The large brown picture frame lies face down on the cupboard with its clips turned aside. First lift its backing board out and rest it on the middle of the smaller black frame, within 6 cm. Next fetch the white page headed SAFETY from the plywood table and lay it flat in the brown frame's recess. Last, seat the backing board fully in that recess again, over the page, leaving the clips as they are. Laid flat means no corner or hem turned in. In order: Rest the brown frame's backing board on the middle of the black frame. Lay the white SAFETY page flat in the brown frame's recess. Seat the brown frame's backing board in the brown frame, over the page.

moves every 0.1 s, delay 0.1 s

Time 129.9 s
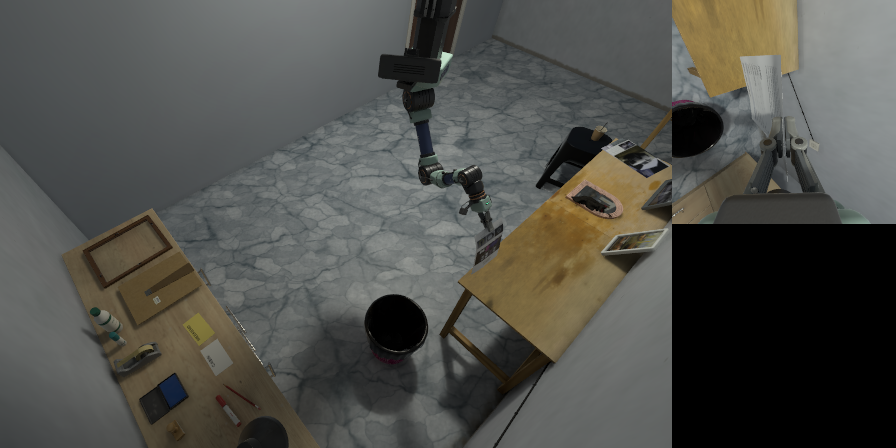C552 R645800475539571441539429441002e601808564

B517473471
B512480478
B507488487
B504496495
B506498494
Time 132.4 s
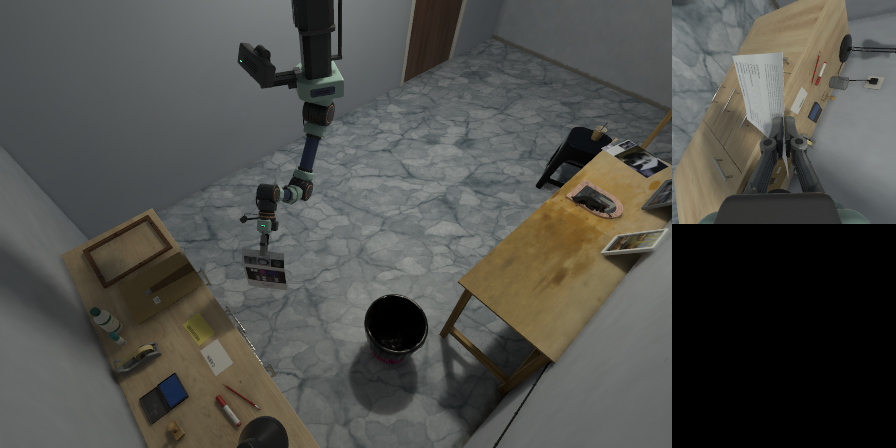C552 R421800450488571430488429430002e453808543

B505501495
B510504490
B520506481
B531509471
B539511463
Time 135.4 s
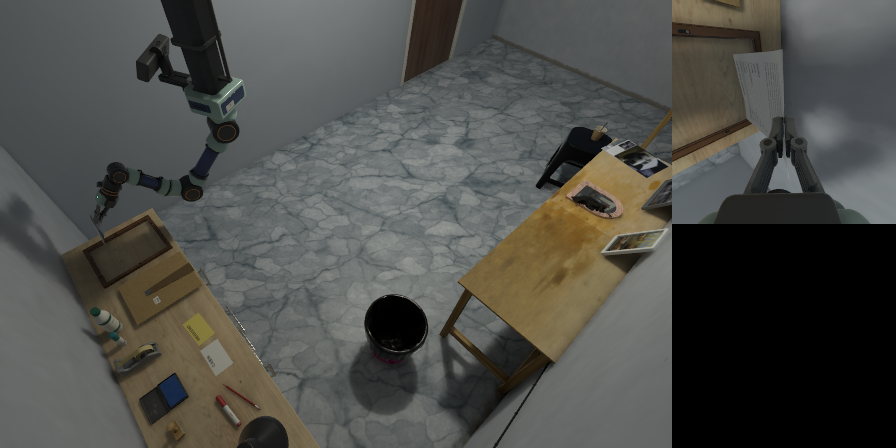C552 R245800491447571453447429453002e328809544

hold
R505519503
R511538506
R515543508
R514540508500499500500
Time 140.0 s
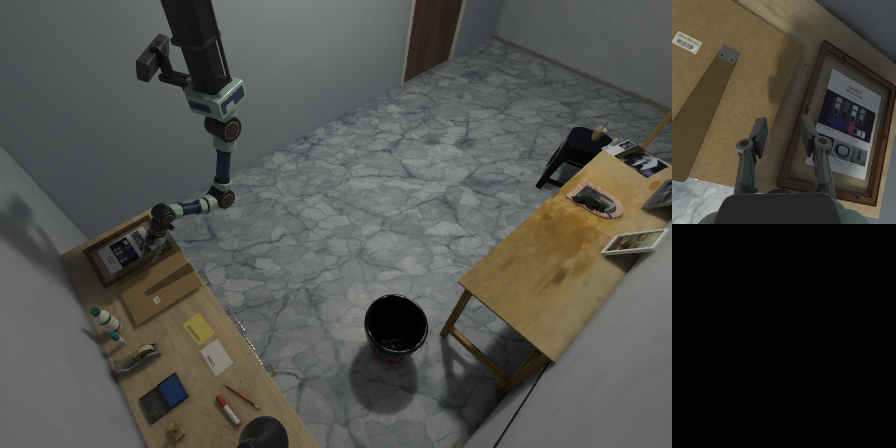C552 R293839467454583467416472547043e360822542

R517509472493514492500
R518510472493514492500
R519511471493514491504
R518510471493513491500
R518510472494512491500
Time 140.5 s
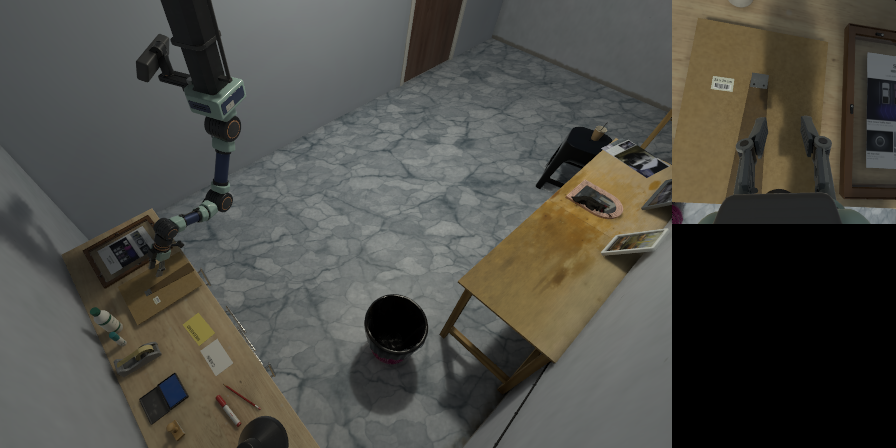C552 R303844451459586468429492570045e360819533

R512506483496508494500
R504502494
hold
hold
hold
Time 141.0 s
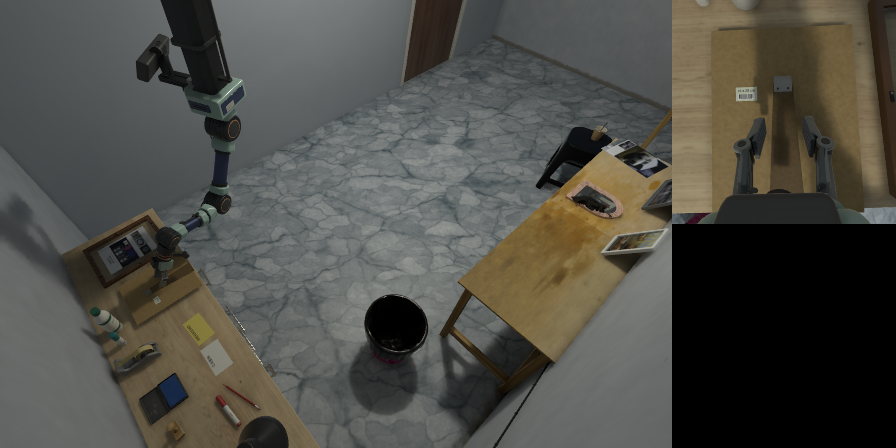C552 R307846445462587468436500577047e360817530

hold
R497508497
R494515494
R495514495
R499508498
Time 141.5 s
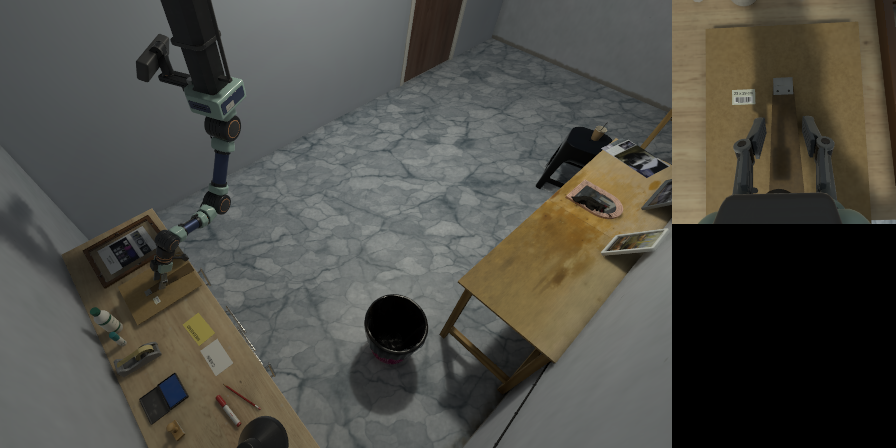C552 R305851443462587468436500577047e359817529

R501504500
hold
hold
R500501500500500500490
R500501500500500500490
R500501500500500500478
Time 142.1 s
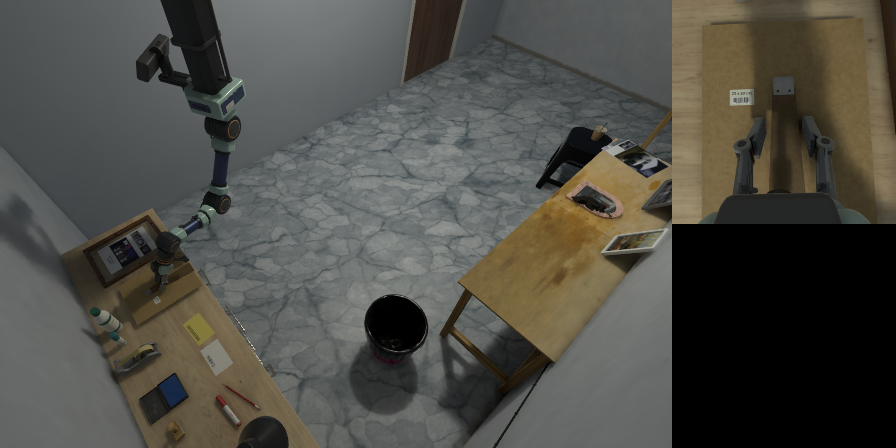C552 R305852443462587468436500577042e360817530

hold
hold
hold
R500501500
R499497499503500496500
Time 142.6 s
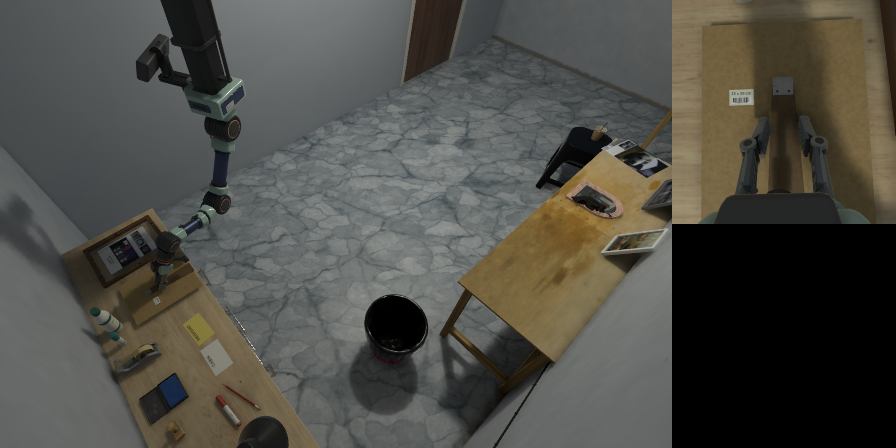C552 R305852443462587468436500577037e360817530

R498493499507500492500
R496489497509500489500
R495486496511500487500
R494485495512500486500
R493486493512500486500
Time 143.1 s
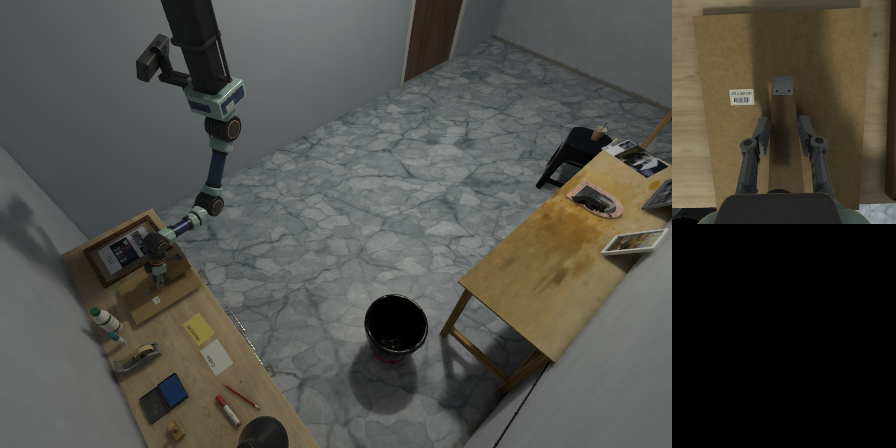C552 R303847442478596482436500577037e350806517

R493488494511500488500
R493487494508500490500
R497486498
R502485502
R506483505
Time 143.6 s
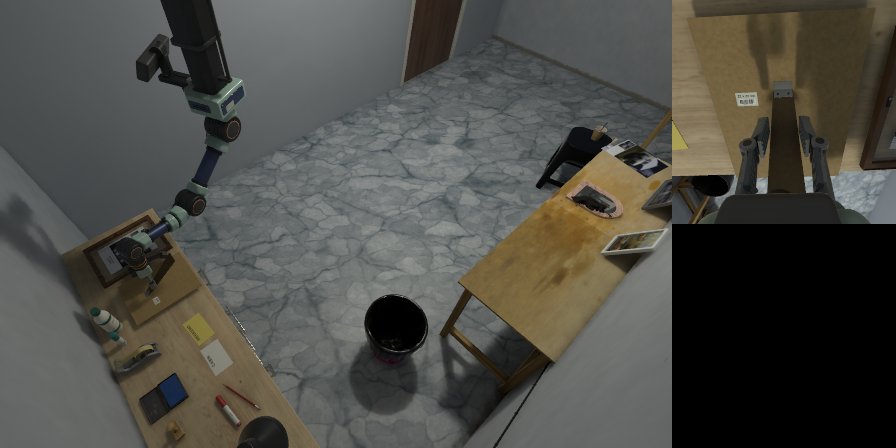C552 R301840440495600496436500577038e342793508

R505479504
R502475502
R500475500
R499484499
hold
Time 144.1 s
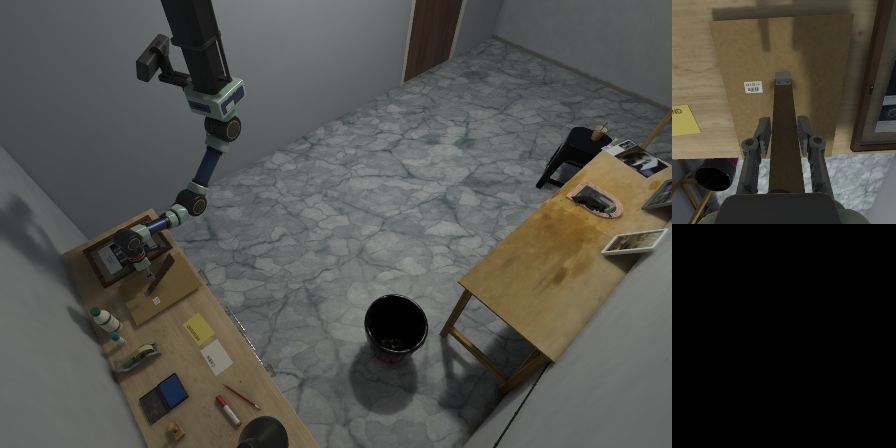C552 R302828441495600495436500577024e342792507

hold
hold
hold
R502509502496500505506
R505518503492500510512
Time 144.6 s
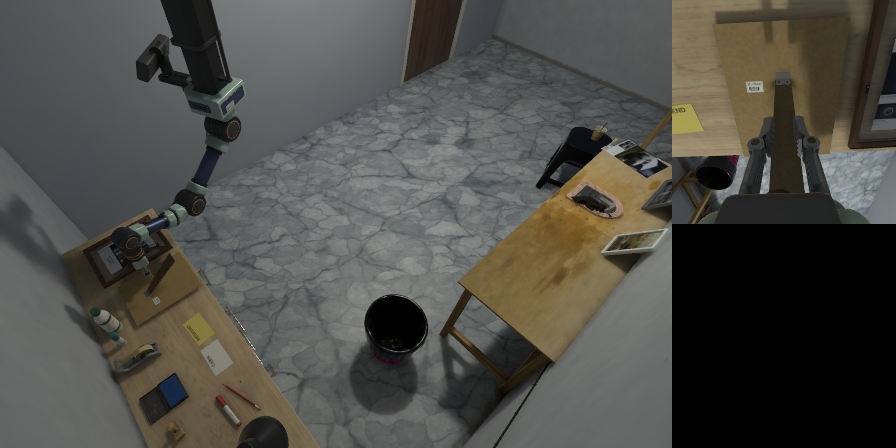C552 R302829441492599493436500577025e344794509

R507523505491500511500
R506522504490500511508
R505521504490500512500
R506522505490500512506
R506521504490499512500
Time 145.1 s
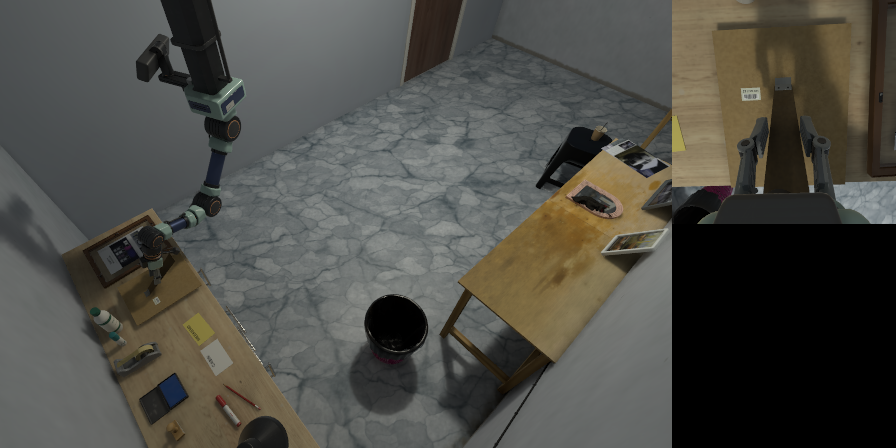C552 R306841443471592475436500577047e355812523

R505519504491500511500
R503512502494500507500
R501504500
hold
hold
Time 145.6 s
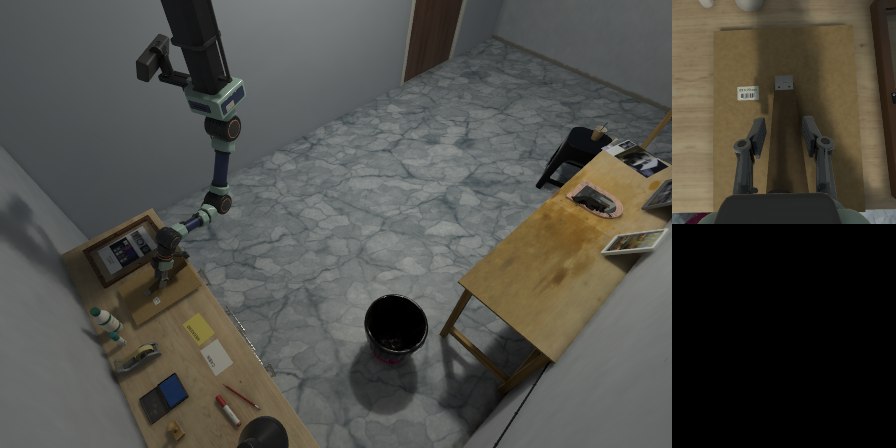C552 R307846444462586467435500576047e360817530

hold
hold
R496508497
R493516494
R494515495
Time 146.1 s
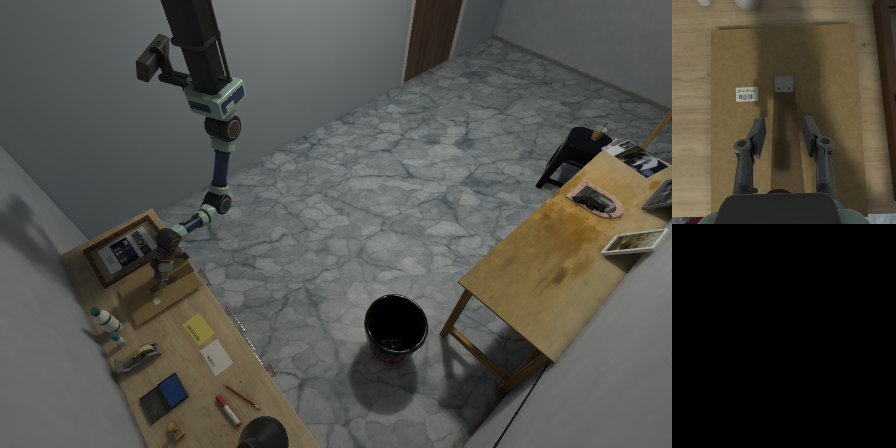C552 R305850443462587468436500576047e360817529

R498509498500500500500
R500504500
hold
R500501500
R500501500500500500490
R500501500500500500490
